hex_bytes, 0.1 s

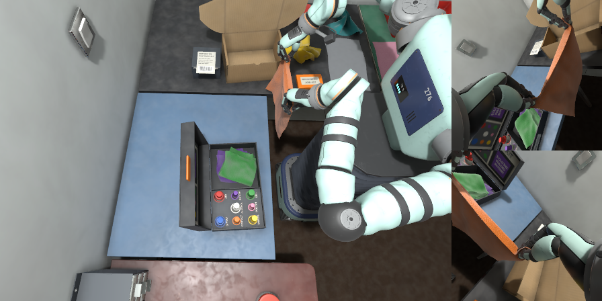R 219 637 604, 15 99 0, -99 15 -5, 0, tips 11 34 105, 18 39 104, 5 42 107. L 209 635 404, 0 100 0, 87 0 -50, 0, tips 14 -38 104, 19 -43 106, 3 -37 105. Base. Camera 870, 2 92 39, 100 -2 0

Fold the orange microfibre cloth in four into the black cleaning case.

80680485782180781CFFF8008008008008008008008008007FE80685A800800800FFF800800800800800800800800800800800800
